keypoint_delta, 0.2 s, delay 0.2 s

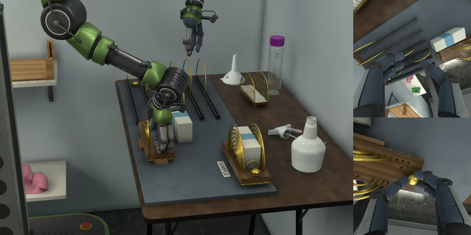R -44 826 1551, 0 100 0, 51 0 -86, 11, tips 0 -16 145, 12 12 146, -12 14 146. L 56 638 1901, 0 100 -1, -38 -1 -92, 31, tips 0 25 145, 12 -23 146, -12 -24 146. Base. Camera 888, 0 43 90, 100 -1 0

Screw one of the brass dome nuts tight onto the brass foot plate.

R499499499511500492489499507t500524488i500483492m500478490 L500500500501500504498500496t500500500i500501500m500500500 B500500500
